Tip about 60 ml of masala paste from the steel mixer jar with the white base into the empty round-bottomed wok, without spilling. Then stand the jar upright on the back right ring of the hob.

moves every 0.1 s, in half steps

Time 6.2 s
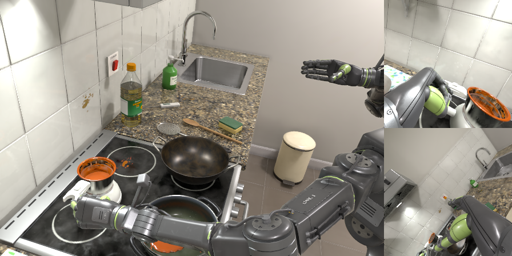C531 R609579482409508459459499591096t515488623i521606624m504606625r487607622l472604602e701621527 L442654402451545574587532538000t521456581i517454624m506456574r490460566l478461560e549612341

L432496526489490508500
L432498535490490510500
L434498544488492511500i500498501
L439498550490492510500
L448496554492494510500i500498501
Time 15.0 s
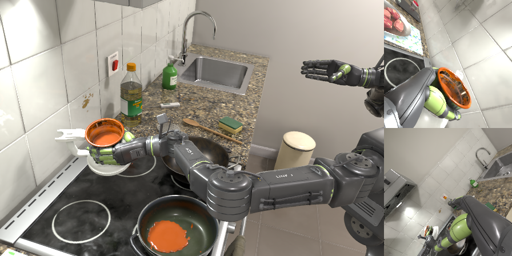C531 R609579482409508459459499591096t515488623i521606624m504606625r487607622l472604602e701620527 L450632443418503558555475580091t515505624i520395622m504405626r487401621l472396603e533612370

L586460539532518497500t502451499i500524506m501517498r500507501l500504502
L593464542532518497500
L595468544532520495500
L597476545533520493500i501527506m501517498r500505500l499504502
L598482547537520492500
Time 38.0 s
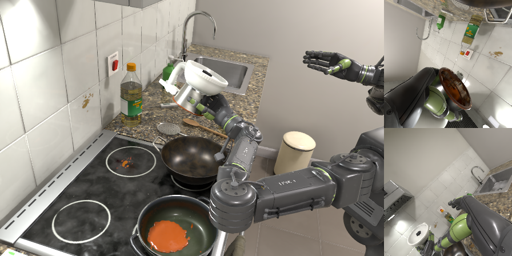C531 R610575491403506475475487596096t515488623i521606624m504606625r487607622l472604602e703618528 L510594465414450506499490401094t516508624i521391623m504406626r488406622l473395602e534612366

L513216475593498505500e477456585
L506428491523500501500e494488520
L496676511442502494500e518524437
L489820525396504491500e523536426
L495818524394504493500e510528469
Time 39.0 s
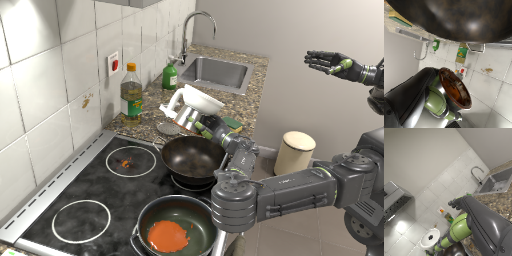C531 R611575491403505475475487596096t515488623i521606624m504606625r487607622l472604602e703618528 L510623468413457524496457410094t515507624i521391623m504406626r488406622l473395602e535614365

hold
hold
hold
hold
hold
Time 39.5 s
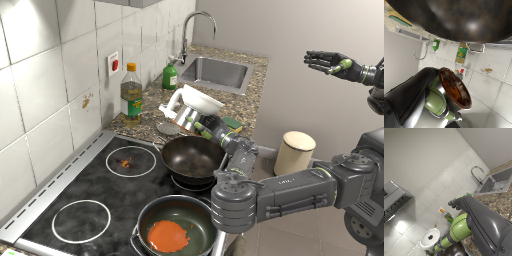C531 R610575491403506475475487596096t515488623i521606624m504606625r487607622l472604602e703618528 L510623468413458524496457410094t515507624i521391623m504406626r488406622l473395602e535614365

L504472497510498500500
L503354487547498502500
L507224474589496506500
L510168469608496508500
L512214477595498507500e475464585
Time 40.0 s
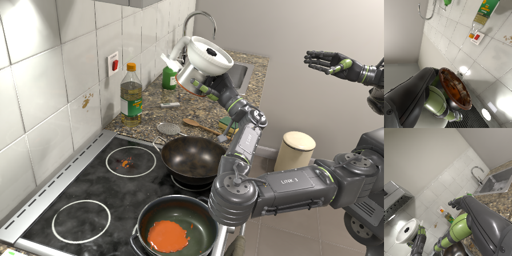C531 R610575491403506475475486596096t515488623i521606624m504606625r487607622l472604602e703618528 L510585464414449501499500400094t516508624i521392623m504406626r488406622l473395602e533610370

L505440497518500500500e495486513
L499684516438502497500
L493820524394504493500
L496796519403504494500
L502562502479502498500
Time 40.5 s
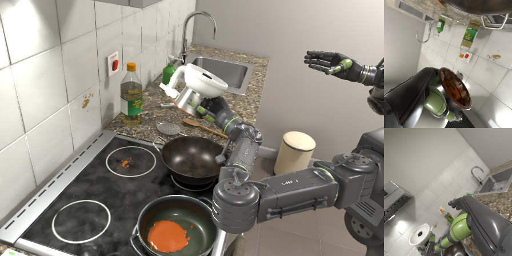C531 R610575491403506475475486596096t515488623i521606624m504606625r487607622l472604602e703618528 L510605466413453514497477403094t516507624i521391623m504406626r488406622l473396602e535613364

L509298484564498503500
Re500500500 L513170475604496507500e481462557
L514214477595498505500
L507434492520500500500
L497684513438502495500
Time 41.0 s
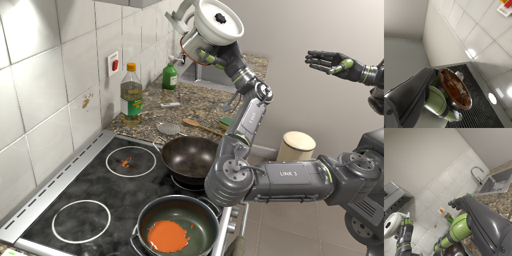C531 R611574491403505475475487596096t515488623i521606624m504606625r487607622l472604602e703618528 L512563462415449488499524403094t515508624i521392623m504406626r487407622l473396602e532608374

L491818524396504493500
L494790520405504493500
L502562502479502498500
L509296484564498503500e491478516
Re502498500 L513170475606496507500e480460559
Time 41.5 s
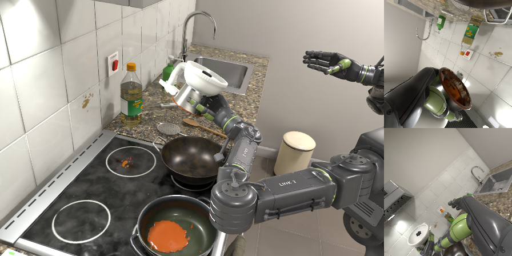C531 R610575491403506475475487596096t515488623i521606624m504606625r487607622l472604602e703618528 L509594465414450507498489401094t516507624i521391623m504406626r488406622l473395602e534612365

L514208477597496504500e474458589
L507436492520500500500e493494518
L497686513438502495500e518526431
L488820523396504493500
L494794520403504494500
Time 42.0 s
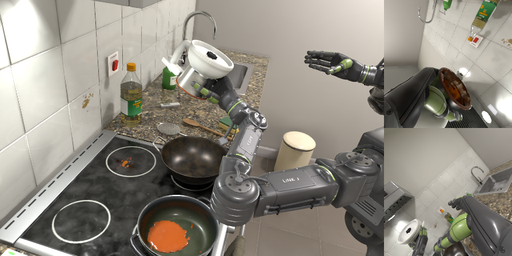C531 R611574491403506475475486596096t515488623i521606624m504606625r487607622l472604602e703618528 L510596465413451508498487401094t516508624i521391623m504406626r488407622l473396602e535612365

L502562502477502497500
L509294484564498503500
Re500498500 L513170475606496507500e479464557
L515210476597498504500
L507434492520500500500
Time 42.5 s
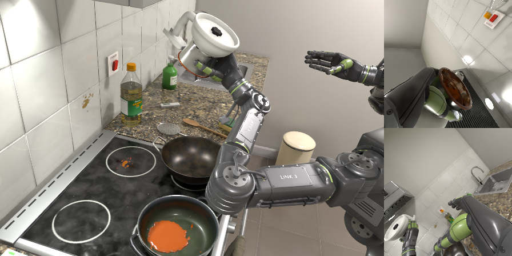C531 R611574491403505475475486596096t515488623i521606624m504606625r487607622l472604602e704618528 L511562462415449487499526403094t516508624i521392623m504406626r488407622l473395602e532607375

L495684513438502495500
L488820523396504493500
L494798520403504494500
L502562502479500498500
L509298484564498503500e492480518
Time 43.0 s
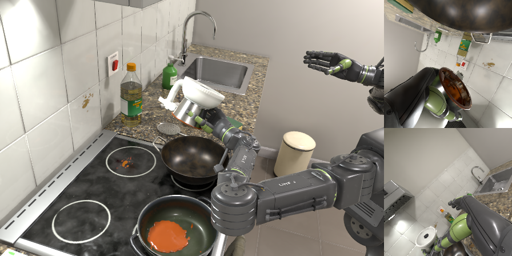C531 R609575490403506475475487596096t515488623i521606624m504606625r487607622l472604602e703618528 L509611466413453516498472404094t516507624i522391623m505406626r488406622l473395602e535614364

Re496506499 L513170475604496507500e483460557
L514212477595498505500e475458587
L505440495520500500500e494492520
L497684513438502495500e519526435
L490820522394504491500e525536423
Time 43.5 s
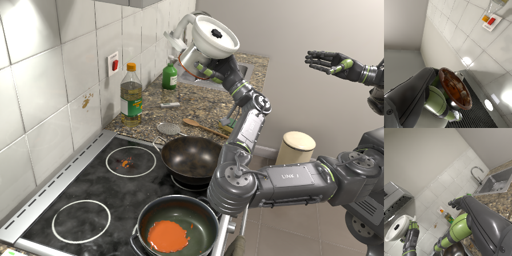C531 R611575491403505475475487596096t515488623i521606624m504606625r487607622l472604602e703618528 L511570463414449492500516401094t516508624i521392623m504406626r487407622l473396602e533610369

L494794520405504493500
L502560502479502498500
L509300484562498503500
L513166475606496507500e482468559
L514216477595498503500e475460587
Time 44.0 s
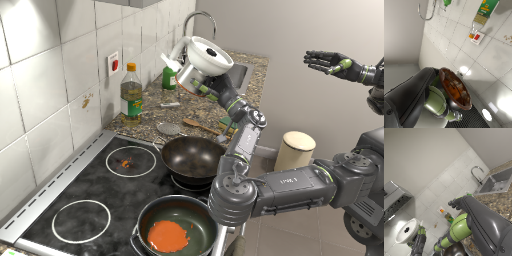C531 R610575491403506475475487596096t515488623i521606624m504606625r487607622l472604602e703618528 L510585464414449501499499400094t516508624i521392623m504406626r488406622l473395602e533610370

L507440492520500500500
L497688513438502495500
L489820525396504493500
L493818524396504493500
L501696516434502495500
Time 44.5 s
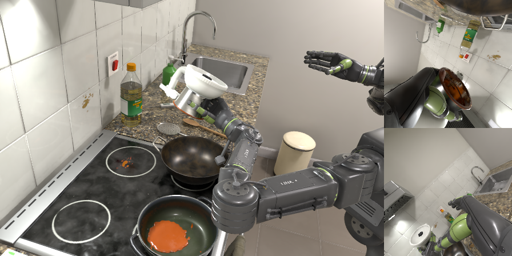C531 R610575491403506475475486596096t515488623i521606624m504606625r487607622l472604602e703618528 L510606466413452514497476403094t516507624i521392623m504406626r488406622l473395602e535614365

L506568507475502497500
L506496501
hold
hold
hold
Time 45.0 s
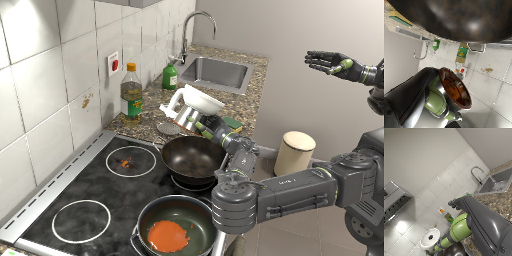C531 R611574491403506475475486596096t515488623i521606624m504606625r487607622l472604602e703618528 L511623468413457524496457410094t516507624i521391623m504406626r488406622l473395602e535614365

hold
hold
hold
hold
hold
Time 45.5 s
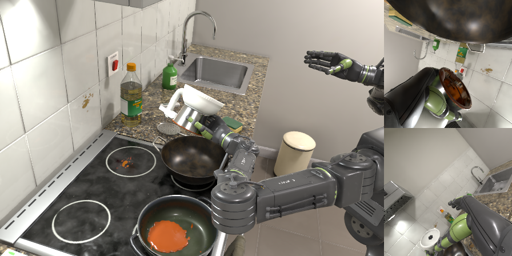C531 R611575491403506475475487596096t515488623i521606624m504606625r487607622l472604602e703618528 L510623468413458524496457410094t516507624i521391623m504406626r488406622l473395602e535614365

hold
hold
hold
hold
hold
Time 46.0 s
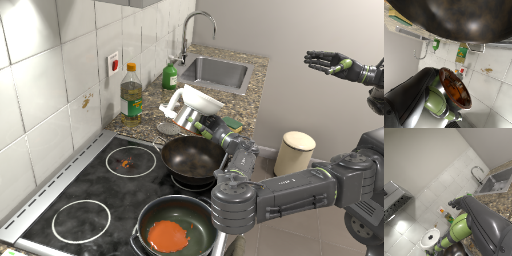C531 R610575491403506475475486596096t515488623i521606624m504606625r487607622l472604602e703618528 L510623468413458524496458410094t516507624i521391623m504406626r488406622l473395602e535614365

L503352487547498502500
Re498500500 L504212473593496505500e496470509
L510152467612496507500e482460553
L512216479593498507500e473464587
L507438496521500502500e493494518
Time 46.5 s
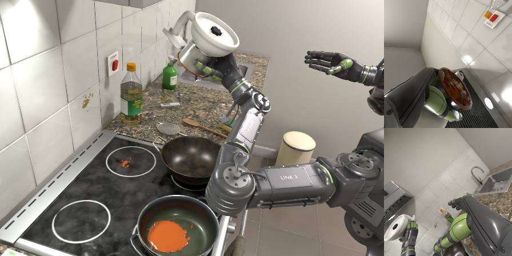C531 R611574490403506475475486596096t515488623i521606624m504606625r487607622l472604602e703618528 L511561461415449487499526403094t516508624i521392623m504406626r487407622l473395602e532607375

L499686515438502497500e519524435
L493820526394504493500
L496790521405504493500
L502558502481500498500
L508300482562498503500
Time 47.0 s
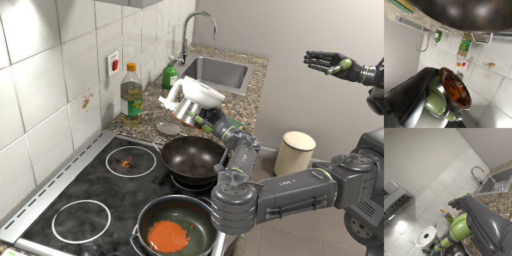C531 R610575490403506475475486596096t515488623i521606624m504606625r487607622l472604602e703618528 L510616467412456519496467406094t516507624i522391623m505406626r488406622l473395602e535613365

Re500502500 L513168475606498507500e482464553
L514208477595498505500e475458585
L507434492520500500500
L497686513438502495500
L489822525394504493500
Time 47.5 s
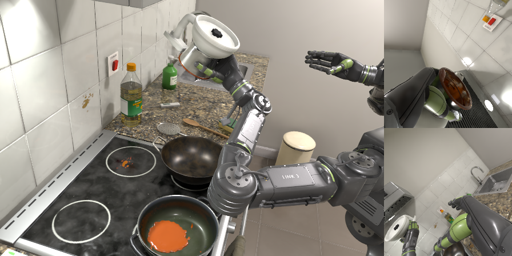C531 R611575491403505475475487596096t515488623i521606624m504606625r487607622l472604602e703618528 L511578464414449498499506400094t516508624i521392623m504406626r487407622l473395602e533610368

L494794522405504493500
L502558502481500498500
L509296484564498503500
Re500500500 L513166473606496507500e481462555
L515210474595498505500e475458587
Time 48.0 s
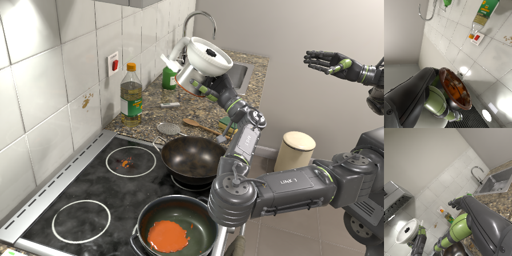C531 R610575491403506475475487596096t515488623i521606624m504606625r487607622l472604602e703618528 L510585464414449502499499400094t516507624i521392623m504406626r488406622l473395602e533610369

L507432492522500499500e494488520
L495684513440502494500e519524435
L489822525394504493500e523536424
L494796522403504494500
L504554501481500498500
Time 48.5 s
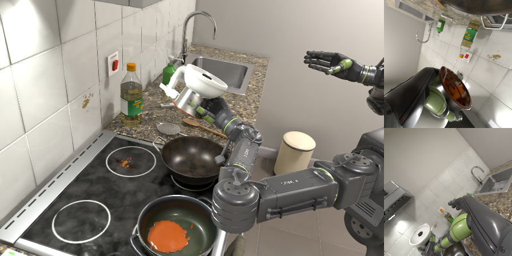C531 R610575490403506475475486596096t515488623i521606624m504606625r487607622l472604602e702618528 L510612466413454517497470405094t516507624i521392623m504406626r488406622l473395602e535613364

L509298484562498503500
L513170475604498507500
L513210475597498504500e476458583
L505438493520500500500
L496680511440502496500
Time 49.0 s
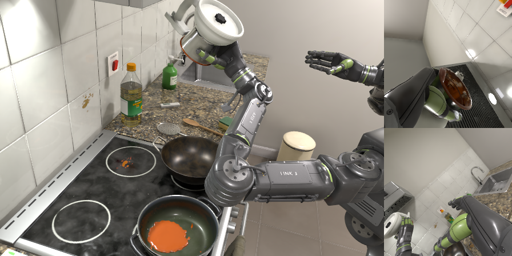C531 R611574491403505475475487596096t515488623i521606624m504606625r487607622l472604602e703618528 L512562462415449488499524403094t515508624i521392623m504406626r487407622l473395602e532607374

L489822525396504491500
L494796522402504492500
L504556501479500498500
L511298483564498503500
Re500500500 L513168475606498507500e481462555
